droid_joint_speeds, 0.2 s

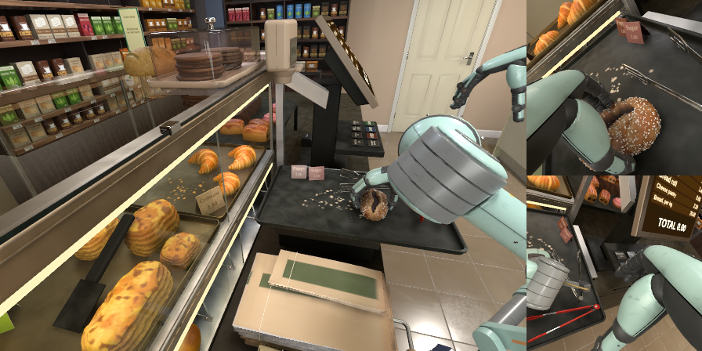R joints 140 8 -78 90 -77 104 -96, 378 67 1263, 0 0 -100, 100 0 0, 96, tips 15 -12 123, 21 106 124, 4 106 125, -13 107 122. L joints -43 139 56 125 81 -87 115, 488 218 1006, 3 2 -100, -78 -62 -4, 65, tips 15 -7 125, 21 -87 125, 4 -87 125, -12 -84 122. Torso joints 302. Camera 122 749 1444, 76 -41 -50, -49 -87 -4

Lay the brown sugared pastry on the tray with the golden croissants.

[0.00, 0.00, 0.00, 0.00, 0.00, 0.00, 0.00, 0.00, 0.000, 0.000, 0.000, 0.000, 0.000, 0.000, 0.000, 0.000, 0.000, 0.000, 0.000, 0.000, -0.01, 0.00, -0.01, 0.01, -0.01, 0.00, 0.01, 0.51, 0.000, -0.039, 0.000, 0.000, 0.025, 0.000, 0.000, 0.011, 0.000, 0.000, 0.000, 0.000, 0.000]
